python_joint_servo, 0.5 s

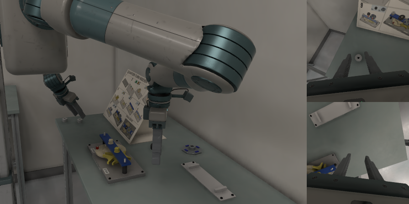R joints 72 59 -108 140 57 -77 -64, 353 -269 162, 0 0 -100, -49 -87 0, 52. L joints 10 81 -90 130 -22 -67 -51, 266 497 47, 50 28 -82, 48 -88 0, 48. Torso joints 935. Base. Camera -20 -1011 592, 41 86 -30, 91 -42 4
right.servo_j([1.257, 1.034, -1.884, 2.444, 1.003, -1.336, -1.122])
right.gripper.move(0.052)
left.servo_j([0.181, 1.411, -1.564, 2.263, -0.379, -1.177, -0.898])
left.gripper.move(0.048)
torso.move(0.935)
base.move(0.000, 0.000, 0.000)

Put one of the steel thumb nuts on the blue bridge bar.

right.servo_j([1.256, 1.031, -1.884, 2.444, 1.002, -1.337, -1.119])
left.servo_j([0.178, 1.380, -1.561, 2.208, -0.383, -1.155, -0.889])
